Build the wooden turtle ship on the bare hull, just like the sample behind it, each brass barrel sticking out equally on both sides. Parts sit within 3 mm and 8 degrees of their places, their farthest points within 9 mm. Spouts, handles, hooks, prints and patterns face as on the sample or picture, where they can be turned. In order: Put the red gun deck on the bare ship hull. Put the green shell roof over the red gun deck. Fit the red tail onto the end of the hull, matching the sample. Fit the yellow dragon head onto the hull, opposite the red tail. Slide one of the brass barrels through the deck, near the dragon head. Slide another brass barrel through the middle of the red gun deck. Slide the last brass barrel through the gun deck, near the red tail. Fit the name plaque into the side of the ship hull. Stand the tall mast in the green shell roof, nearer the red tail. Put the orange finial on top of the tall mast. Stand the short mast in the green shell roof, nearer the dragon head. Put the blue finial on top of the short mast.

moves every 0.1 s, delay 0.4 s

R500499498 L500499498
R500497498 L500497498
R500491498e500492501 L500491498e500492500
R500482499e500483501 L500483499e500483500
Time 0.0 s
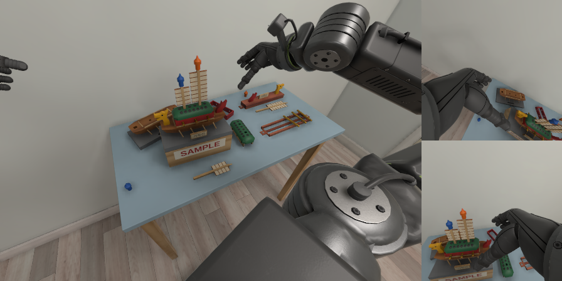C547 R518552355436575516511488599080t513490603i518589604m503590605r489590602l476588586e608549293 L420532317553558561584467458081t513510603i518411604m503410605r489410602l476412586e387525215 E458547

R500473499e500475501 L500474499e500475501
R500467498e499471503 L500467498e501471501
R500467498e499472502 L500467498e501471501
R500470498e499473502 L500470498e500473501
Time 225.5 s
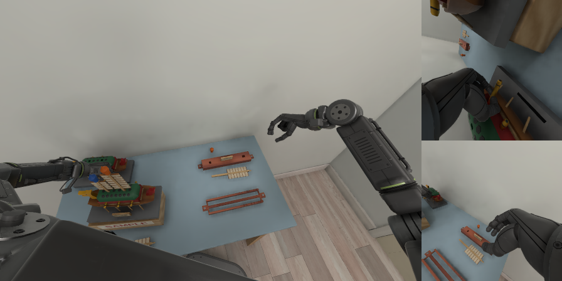C552 R554617346455587478457500590022t513522604i520557606m505557605r492533556l482533550e602593263 L381681343480586547402482492000t515471590i516454592m506463553r491465548l482465543e385578282 E515552

L501500499505500501500
L501500499509500501500
L501501499512500501500
L500501498511500501500
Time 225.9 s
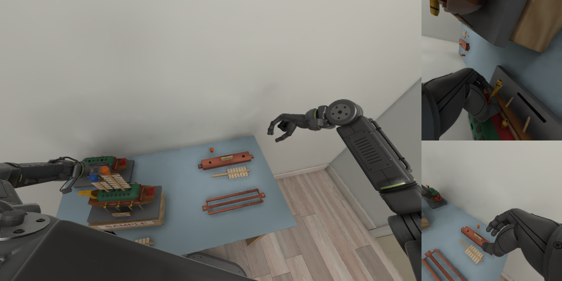C552 R554617346455587478457500590022t513522604i520557606m505557605r492533556l482533550e602593263 L381681343480586547402481491000t515471590i516454592m506463553r491465548l482465543e385578282 E515552

L500501498508500501500
hold
L501499499
hold
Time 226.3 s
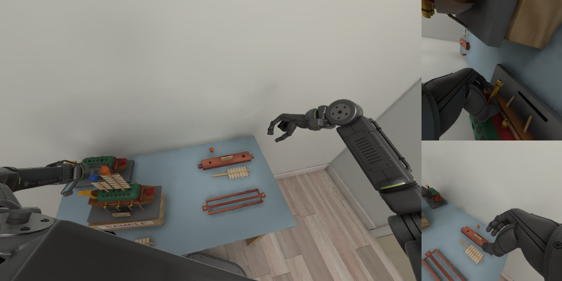C552 R554617346455587478457500590022t513522604i520557606m505557605r492533556l482533550e602593263 L381681343479581555402482490000t515471590i516454592m506463553r491465548l482465543e385579281 E515552

hold
hold
Lt500497499i501503499
Lt501500500i500501500
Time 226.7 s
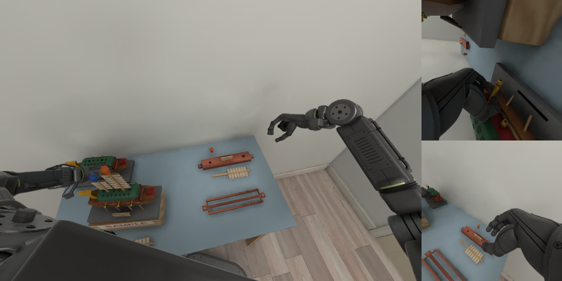C552 R554617346455587478457500590022t513522604i520557606m505557605r492533556l482533550e602593264 L381681344478578559402481489000t515471590i516454592m506463553r491465548l482465543e384580279 E515552

Lt500501500i500499500
Lt500502500i500498500
Lt500502500i500497500
Lt500503500i500497500
Lt500505500i499493499m500501504r500501502l500500501
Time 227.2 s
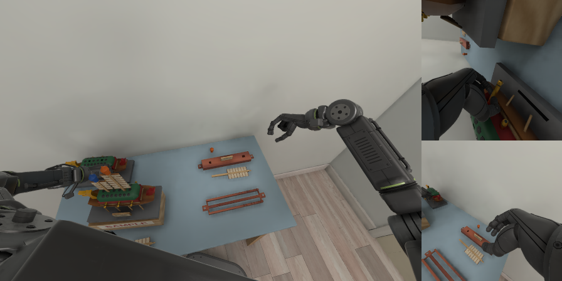C552 R554617346455587478457500590022t513522604i520557606m505557605r492533556l482533550e602593264 L381681344478578559402481489001t515472591i516454592m506463553r491465548l482465543e384580279 E515552

Lt500503500m500500505r500501505l500502505
Lm500500505
Lm500500505l500501502
Lm499500504r500500502l500500501
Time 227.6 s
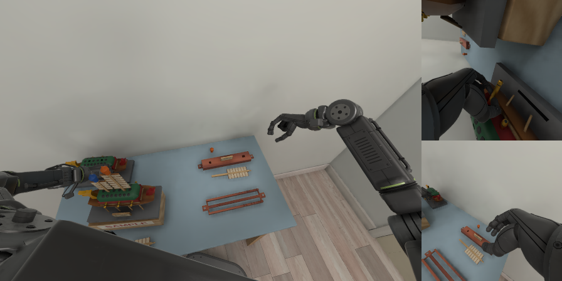C552 R554617346455587478457500590022t513522604i520557606m505557605r492533556l482533550e602593264 L381681344478578559402481489005t515474591i516451592m506463553r491465548l482465543e384580279 E515552

Lm499500503l501500501
L501499496m500500502r500500502l501500502
L501500492r500500502
L501500487
